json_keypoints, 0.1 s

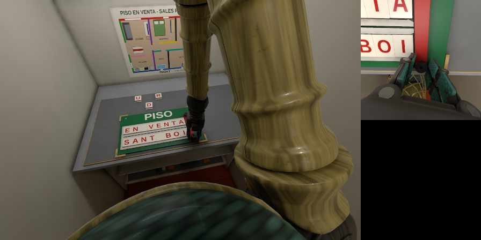R 483 -278 55, 0 -1 -100, -48 -88 0, 33. Head -25 48. Camera 122 -33 650, 61 -28 -74, -42 -91 0
{"arm": {"points": [482.3, -277.1, 175.4, 495.6, -254.4, 55.3, 469.7, -301.1, 55.5]}, "head": [-0.436, 0.839]}

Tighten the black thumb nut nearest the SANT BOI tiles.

{"arm": {"points": [483.0, -276.1, 173.5, 483.2, -249.7, 53.4, 482.8, -303.1, 53.6]}}
